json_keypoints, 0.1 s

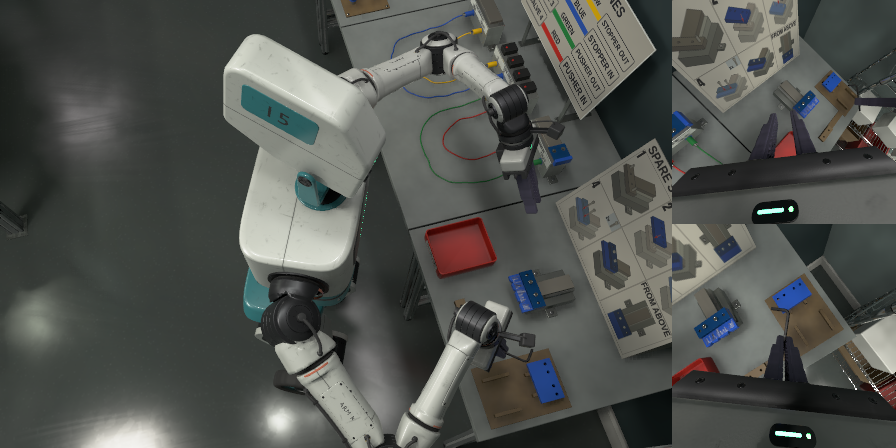R 481 -173 125, 38 5 -92, -28 -95 -16, 4. L 507 138 236, 42 -38 -82, -25 -92 30, 24. Base. Camera 205 -489 1432, -9 39 -92, 99 17 -3
{"right": {"points": [435.5, -178.8, 236.2, 484.4, -161.4, 127.3, 477.6, -184.3, 123.3]}, "left": {"points": [456.7, 184.2, 334.8, 501.8, 117.9, 242.8, 513.0, 158.8, 229.6]}, "base": [0.0, 0.0, 0.000]}

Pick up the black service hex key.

{"right": {"points": [428.8, -159.3, 246.7, 475.5, -135.2, 138.4, 475.8, -155.1, 136.0]}, "left": {"points": [448.9, 178.8, 327.6, 487.3, 100.5, 242.3, 501.9, 138.9, 225.2]}, "base": [-0.2, 0.0, 0.000]}
